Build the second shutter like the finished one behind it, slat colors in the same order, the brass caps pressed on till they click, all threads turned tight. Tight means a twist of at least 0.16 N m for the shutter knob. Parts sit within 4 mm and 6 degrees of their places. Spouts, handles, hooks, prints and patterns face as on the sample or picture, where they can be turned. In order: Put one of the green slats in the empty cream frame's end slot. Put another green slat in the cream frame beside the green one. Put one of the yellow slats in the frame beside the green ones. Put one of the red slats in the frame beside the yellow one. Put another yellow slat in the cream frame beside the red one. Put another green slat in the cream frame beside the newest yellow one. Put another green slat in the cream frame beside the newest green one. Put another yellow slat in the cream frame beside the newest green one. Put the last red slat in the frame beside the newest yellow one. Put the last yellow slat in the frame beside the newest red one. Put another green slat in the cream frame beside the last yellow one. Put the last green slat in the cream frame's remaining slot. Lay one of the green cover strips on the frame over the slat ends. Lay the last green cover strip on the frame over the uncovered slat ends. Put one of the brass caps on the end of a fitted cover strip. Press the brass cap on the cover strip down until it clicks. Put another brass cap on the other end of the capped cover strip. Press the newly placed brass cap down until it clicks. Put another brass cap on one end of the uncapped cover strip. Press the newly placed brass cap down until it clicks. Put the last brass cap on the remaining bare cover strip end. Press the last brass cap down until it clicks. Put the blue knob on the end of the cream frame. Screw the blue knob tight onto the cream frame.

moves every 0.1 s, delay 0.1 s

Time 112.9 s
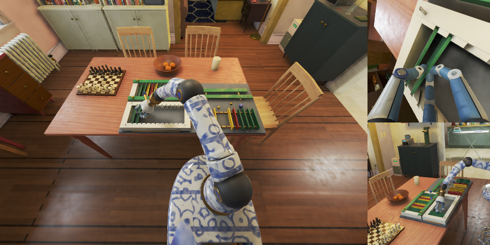C557 R421687384433574499574567498001t500489646i506505644m496505645e503590335 E500557

R501499500t500499500i501500500m499500500
R501498500t500499500i501501500m499500500
Rt500499499i501501499m499501499
Rt500499499i501501499m499501499
R501498500t500495499i505502500m494503500
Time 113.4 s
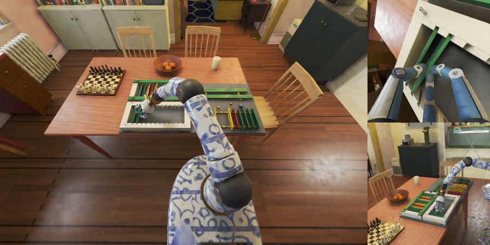C557 R422686384433574499574567498006t500486647i508507645m494507646e503589335 E500557

R505494500t500493499i506502501m491503500
R510489500t500496501i506502502m491503501
R519480500t500499501m494501501
R528473499500500499500i503501501
R538474498500499496500
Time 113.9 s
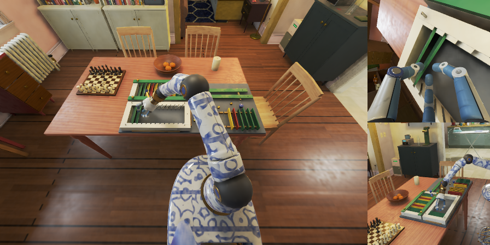C558 R428680384433574500574567498021t500481647i515509646m485510646e507584334 E500557

R545480498500499493500
R551489498499500491500
R554495497499500489500
R554498496500499488500
R555499496500499488500
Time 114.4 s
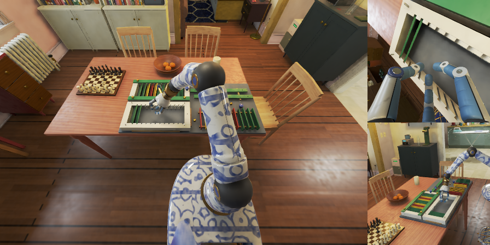C557 R454673383444583499583556499022t500481647i517509646m484509647e516569329 E500557

R555499497500500488500
R554499497499500487500
R555499497499500487500
R555499497500499488500
R555499497500499488500
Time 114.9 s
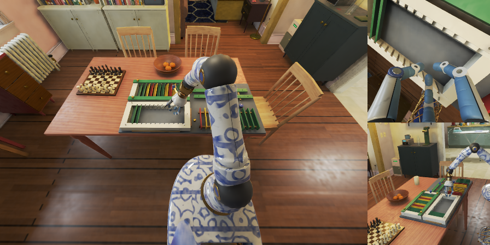C557 R484673381463593500593537499022t500481647i517509646m484509647e520560323 E500557

R554499497500500487500
R554499497500500487500
R555499497500499488500
R555499496500499488500
R554499496500500487500
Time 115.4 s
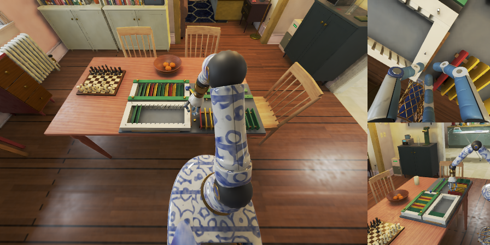C557 R514672380483599500599517500022t500481647i517509646m484509647e523556319 E500557

R549503497500500488500
R541509498500500490500
R527513499500500493500
R513512499
R504507500
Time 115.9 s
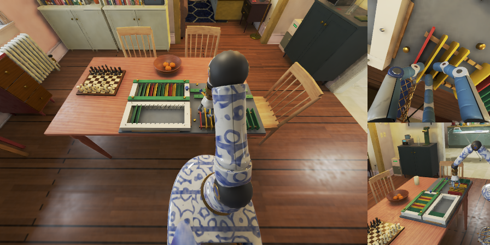C557 R535676378499600500600501500022t500481647i517509646m484509647e525557320 E500557

R501503500
hold
hold
R500504500
R500509500500500499500
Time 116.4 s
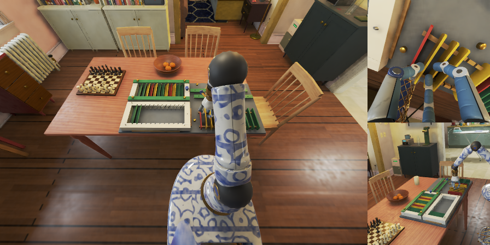C557 R535678378500600500600500500022t500481647i517509646m484509647e525558321 E500557

R500513500
R500514500
R500512500
R500510500
hold
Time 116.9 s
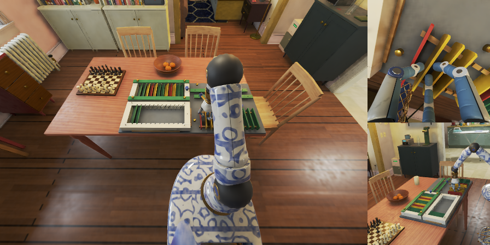C557 R535684378500600500600500500022t500481647i517509646m484509647e524561324 E500557

R500501500
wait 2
Rt500506500i496498500m504497500
hold
Rt500506500i496498500m505497500
Rt500506500i496497500m505498500
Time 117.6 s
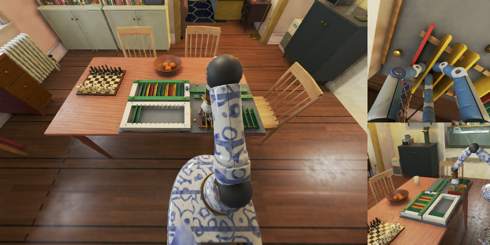C557 R535685378500600500600500500015t500485647i514508647m486508647e524562325 E500557

Rt500501500i496497500m503499500
Ri495497500m500500499
Ri495497499
Ri494496499
Ri494496499m499500500
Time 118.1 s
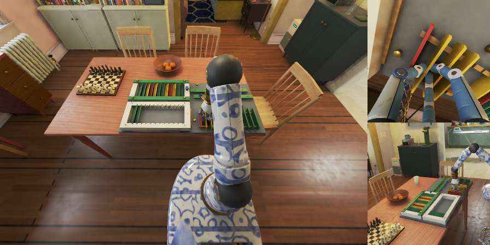C557 R535685378500600500600500500009t500486647i509506647m489507646e524562325 E500557

Rt500503499i498498499m500499500
Rt500513494i487491491m513492493
Rt500523487i476485479m524486482
Rt500528481i471481471m529483475
Ri472481473
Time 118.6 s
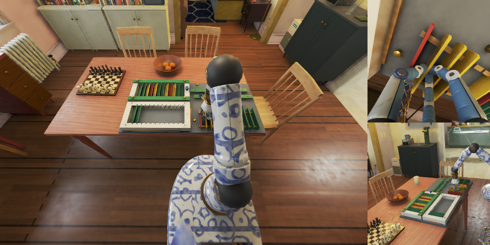C557 R535685378500600500600500500002t500488647i504505646m493505644e524562325 E500557

R500497500
R500491500t500526483i472481473
R500480500
R499469500
R492464500499500502500
